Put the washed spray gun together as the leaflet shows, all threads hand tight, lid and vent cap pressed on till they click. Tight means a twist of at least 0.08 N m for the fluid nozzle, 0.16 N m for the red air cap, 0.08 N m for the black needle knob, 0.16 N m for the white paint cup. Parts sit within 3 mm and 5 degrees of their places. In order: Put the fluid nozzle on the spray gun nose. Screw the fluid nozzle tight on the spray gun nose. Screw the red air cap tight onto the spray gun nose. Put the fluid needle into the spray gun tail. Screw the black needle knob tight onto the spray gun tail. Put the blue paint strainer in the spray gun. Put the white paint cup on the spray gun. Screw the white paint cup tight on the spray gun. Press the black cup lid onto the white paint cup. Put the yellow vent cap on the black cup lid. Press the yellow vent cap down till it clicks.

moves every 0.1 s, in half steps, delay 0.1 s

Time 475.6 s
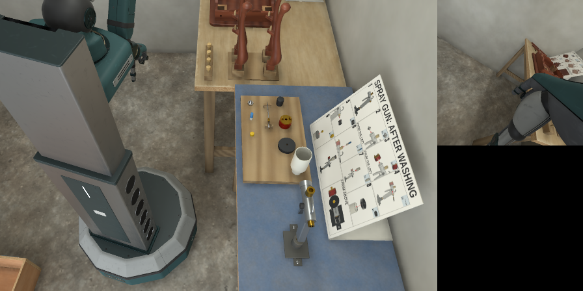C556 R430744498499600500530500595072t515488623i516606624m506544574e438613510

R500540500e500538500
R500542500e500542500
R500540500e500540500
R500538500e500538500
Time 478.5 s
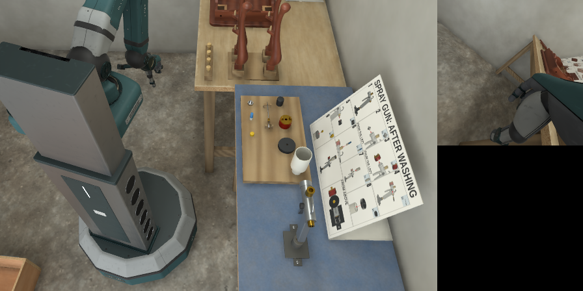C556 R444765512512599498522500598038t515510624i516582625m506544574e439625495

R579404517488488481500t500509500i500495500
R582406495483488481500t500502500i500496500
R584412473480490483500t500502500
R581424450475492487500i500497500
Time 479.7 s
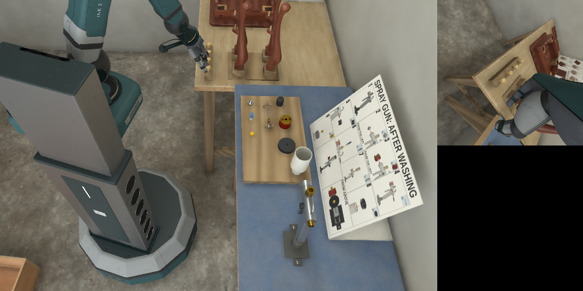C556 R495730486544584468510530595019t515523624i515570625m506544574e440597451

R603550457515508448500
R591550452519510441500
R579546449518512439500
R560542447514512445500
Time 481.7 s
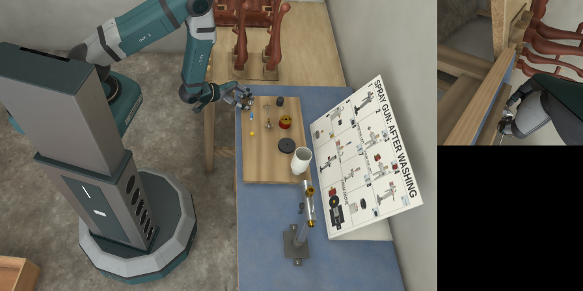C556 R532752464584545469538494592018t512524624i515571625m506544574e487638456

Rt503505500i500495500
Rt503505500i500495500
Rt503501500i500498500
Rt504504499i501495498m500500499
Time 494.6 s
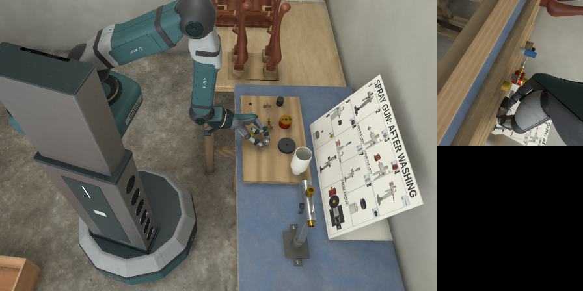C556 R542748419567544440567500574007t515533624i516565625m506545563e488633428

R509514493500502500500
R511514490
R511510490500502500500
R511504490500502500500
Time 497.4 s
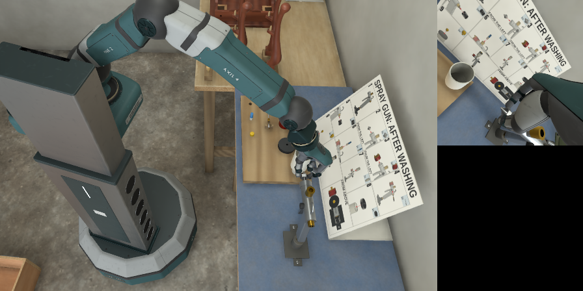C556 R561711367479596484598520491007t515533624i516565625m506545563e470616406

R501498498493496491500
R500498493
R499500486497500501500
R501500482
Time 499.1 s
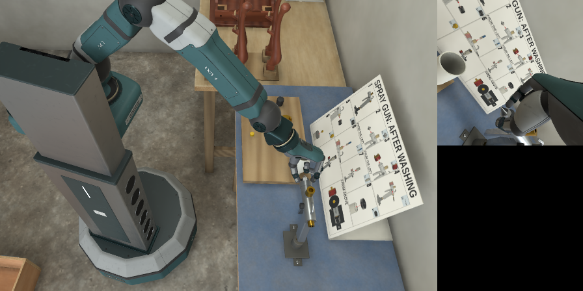C556 R561711364511592462599487498013t517527625i516566625m506545563e463610409

R493504503485504451500i500502501m500500506
R495504501489504456500t499499500i500502501m500500504
R496506500492504463500t499502500m500499506
R497504501495502476500t499502500i499499500m500499504
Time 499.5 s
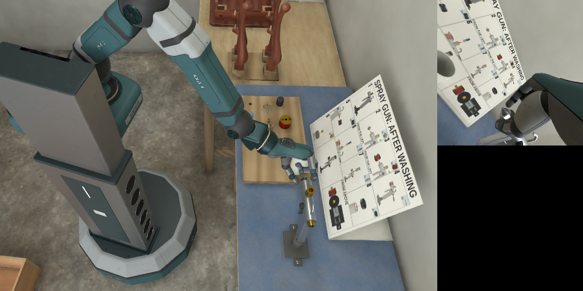C556 R560711364540579453589454498017t516525625i516569626m506544570e465611408

R498508499m500500502
R497530498m500500501
R492546498i500499500
R476510497500502500500
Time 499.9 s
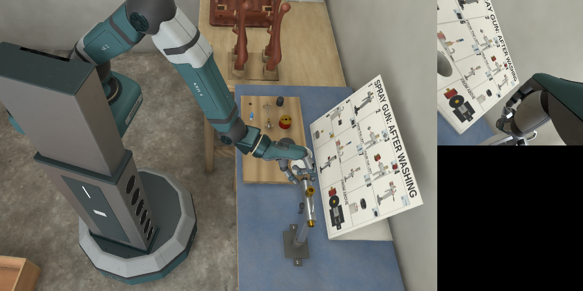C556 R560713364547573451584445498014t515526625i515568626m506543573e468614406

R465458500
R491438499i500493499
R528452500500498500500i500487498
R561502499500496500500i500494499
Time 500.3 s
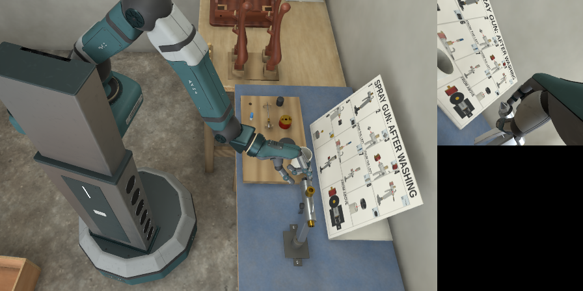C556 R556710364547573450584445498015t515526625i515571626m506543574e464611407

R558546500500496500500i500500499
R513560498i500502500
R463548499500502500500t501508499
R435500503500504500500m500500501
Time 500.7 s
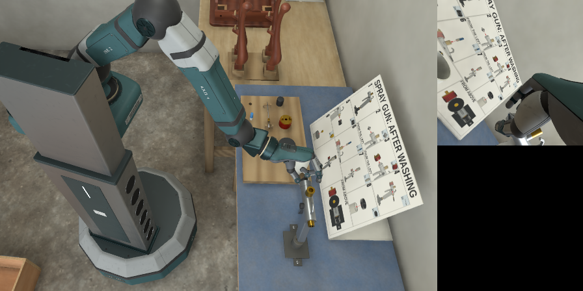C556 R565715363548573451584445499016t515524625i515566625m506543574e470617406

R446462500500504500500t500501500
R492440498t500499500i500493499
R528452500501498498500t500499500i500488498
R558500500501496498500
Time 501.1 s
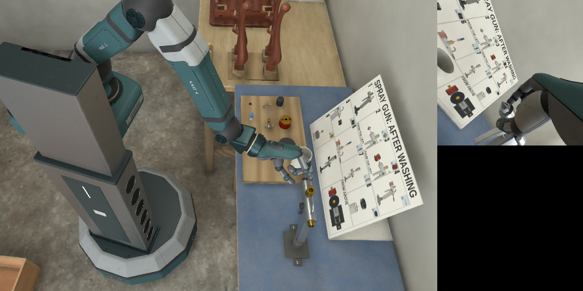C556 R557710364546573450584446498016t515527624i515571626m506543575e464611408

R559546498500496500500i500499500
R513560498500500500500
R462548501t501509499
R432500504500504500500t500504499
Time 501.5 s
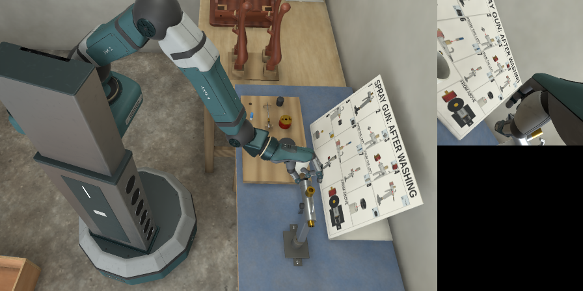C556 R565715363547573451584445499017t515524625i515567625m506544574e470617406

R444462499500504500500t500501500
R493438496
R526450499501498498500i499489498
R556500501500496500500i500494499
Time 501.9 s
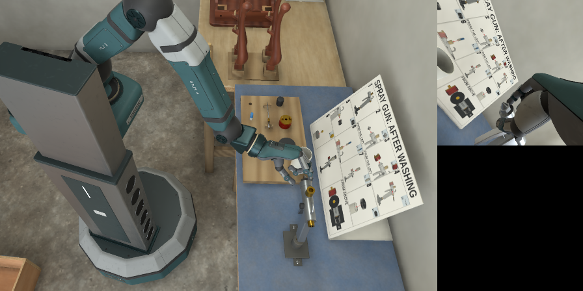C556 R557710364546573450584446498015t515527624i515571626m506543575e464611408

R558548500500496500500i500499500
R513560498i500501500
R463548499499502497500t501508499
R435498503500504500500t500503499
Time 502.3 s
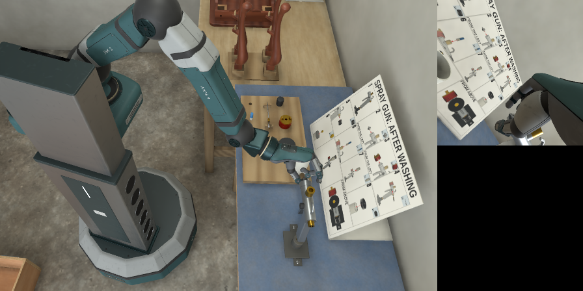C556 R565715363547573451584445499016t515524625i515567625m506544574e470617406

R446460500t500501500
R492438498t500499500
R526450499501498498500i499489498
R557500499500496500500i500494499
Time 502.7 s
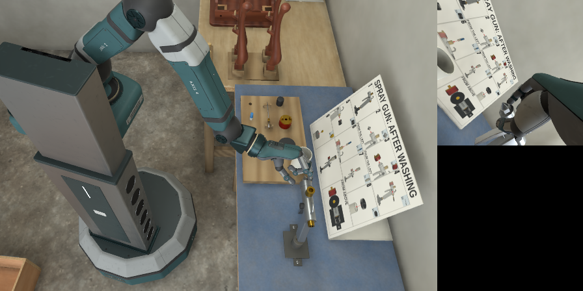C556 R557710364546573450584446498016t515527624i515571626m506543575e464611408

R558548500500496500500i500499500
R512560500t501506500
R465552500501502498500t501509499
R457530502500502500500t500503499
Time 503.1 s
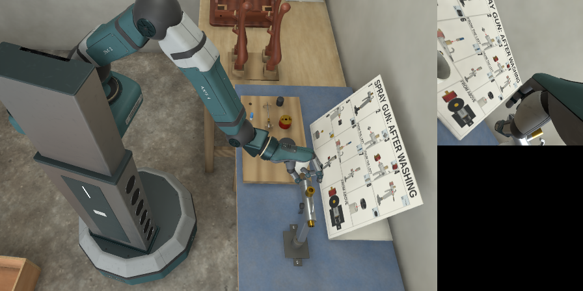C556 R565715363547573451584445500016t515524625i515567625m506543574e470617406

R479516499
R499508497t500499500
hold
R497500498
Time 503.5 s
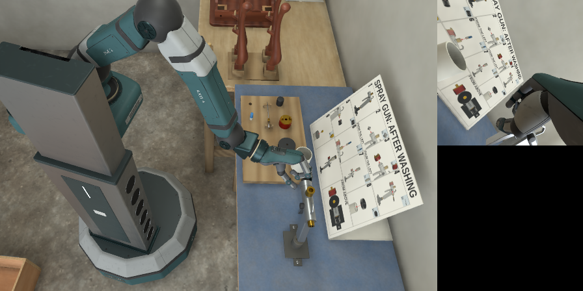C556 R559718364547573450584445499013t515527624i515567625m506544574e470617405

R479474497502502501500
R467444497
R494430499
R526438495500498496500
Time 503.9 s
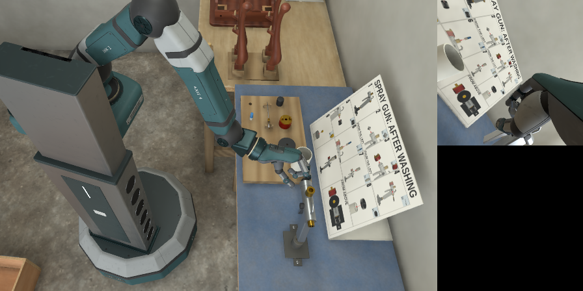C556 R557715365545574450585447499016t515526624i518572626m506544575e467613407

R553498492i498497499
R559548498500496500500i500499500
R512560500500500500500
R462548498501504498500t500508499
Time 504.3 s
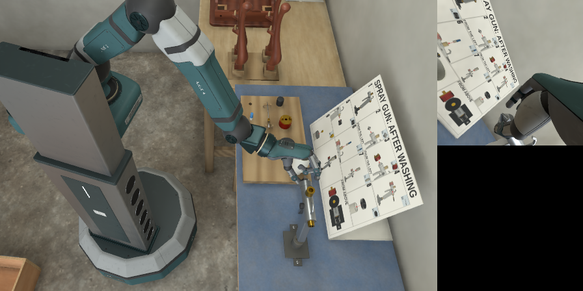C556 R564712364547573451584446500021t515520625i515567625m506543575e469615407

R436498502
R449456500500504500500t500501500
R494436499498500499500
R524448498501498498500i498490498
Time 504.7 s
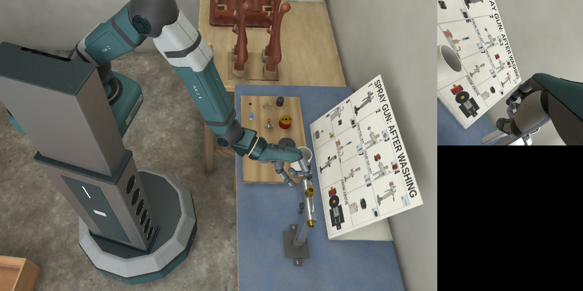C556 R557714364546573450584446498018t515527624i517576627m506544575e466613407

R554500500501496498500i499495499
R558546500502496501500i500499500
R513560498500498507500
R462546498502502513500t501508499
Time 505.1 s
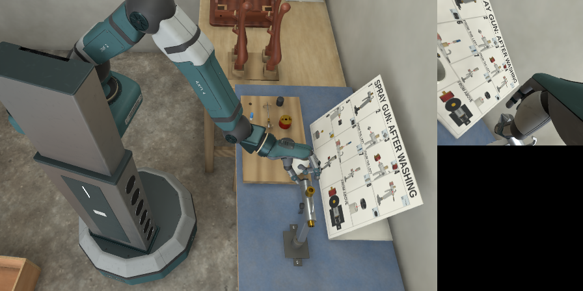C556 R564712364547574451584446499020t514520625i515567625m506543575e469615407

R438492503504504516500t500503500
R452448499506502517500t500501500
R504434498506500517500
R538442495505498515500t500499500i498496499
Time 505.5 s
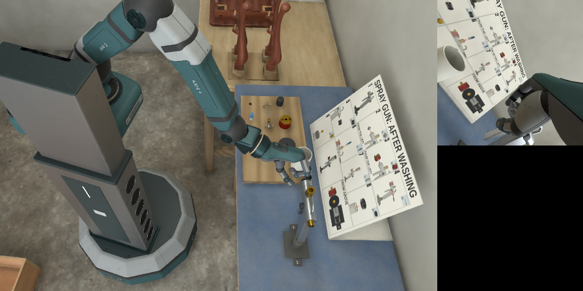C556 R557714365537580453590457498015t515527624i518571626m506544575e464611408

R552504491507496516500i498497499
R549558496506496517500i499499500
R500560500506498517500
R453532500504502516500t500507499i500501500
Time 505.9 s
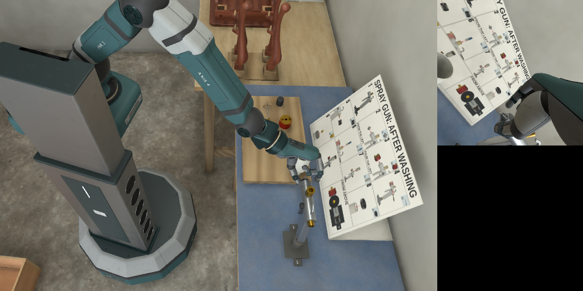C556 R564713363528586457595468498020t515520625i515567625m506543575e466612408

R439476501506502517500
R458446500508502519500t500501500m500498500
R520438498504498516500m500499499
R549462496505494515500i499488498
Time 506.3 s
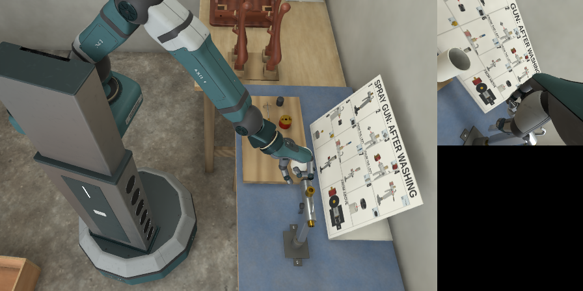C556 R557712364516590461598481497019t515527624i517577627m506544575e461608409

R552522499506494517500i500494499
R538564499506496517500i500499500
R501542498504500509500
R478492498t500509499
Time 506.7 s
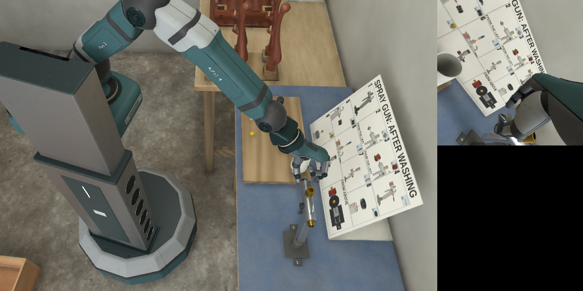C556 R564713363506593464600494499020t515519625i516566625m506543574e467613407

R473470502t500506499
Rt499505499
R501500498t499501500
Rt500504500i500496500
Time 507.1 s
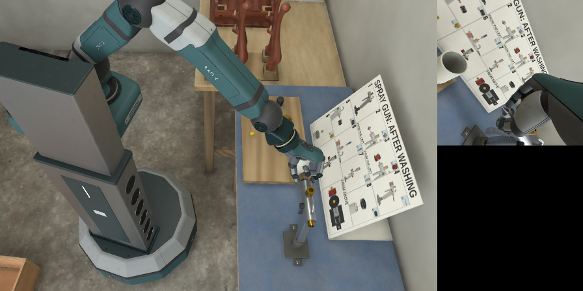C556 R561711363505593465600494499012t516528624i515567625m506543574e464611408

R497498501500500500500t500499500
Ri500496500
Rt499500500i499500500
R500500500t500510498i501491498m500500499
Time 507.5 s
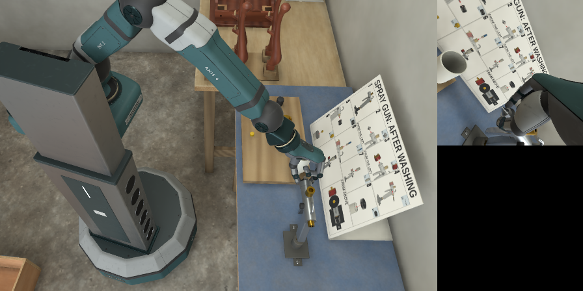C556 R561711363505593465600494499011t516528624i516564625m506543574e464611408

Rt502520494i503482493m500500497
Rt501516496i502485495m500500497
Rt501511497i502489496m500500497
Rt501512497i502489497m500500497
Rt501513496m500500497
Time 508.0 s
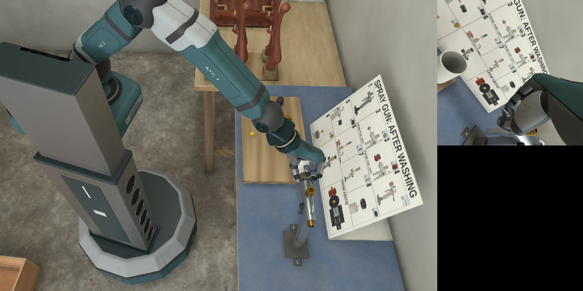C556 R561711363505593465600494499007t515531624i515562625m507543571e464611408

Ri502487496m500500497
Rt501514496m500500497
R500500496i502486495m500500497
R501500494499502497500t501515496i502485495m500500497
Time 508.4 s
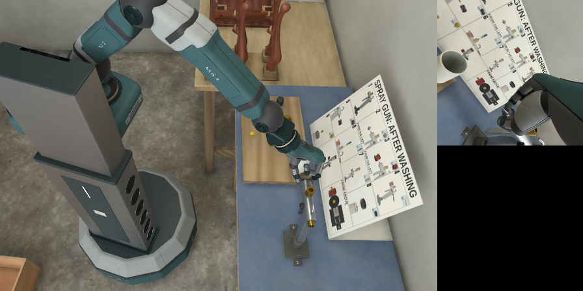C556 R561711363505593465600494499007t516531624i516562625m507543566e464611408

R499500495495502485500t500516495i502484495
R495502497490502473500t501520493i503482493m500501498
R494502499486502461500t501523492i503480492
R494504499485504454500t502524491i504477490m500501499
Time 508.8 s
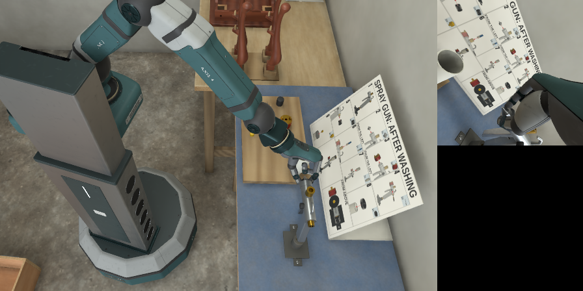C556 R561711363516590460598482498007t516531624i516562625m507544563e463610409

R494504499487506452500t502525490i504475489
R497504498489504452500
R497506501490504450500t500523491
R497502498491504448500
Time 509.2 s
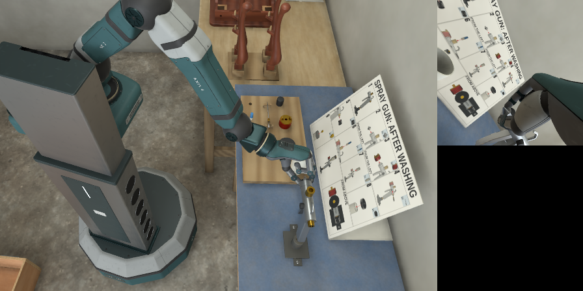C556 R560712363542577452587451498006t515532623i516562625m507545563e465611408

R496502495494504448500t504524491
R496502495496504449500
R496502495498502452500
R494502494499500460500
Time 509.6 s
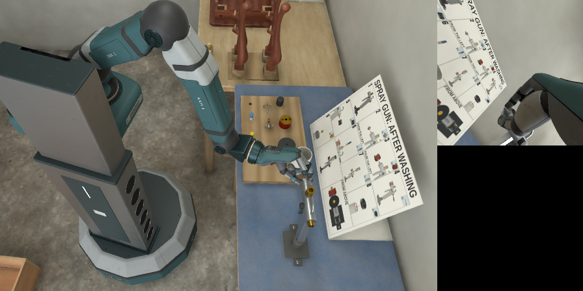C556 R560712363564556448565424498006t515532623i516562625m507545563e473621403

R496500495499500474500
hold
hold
Rt502518494i503482493
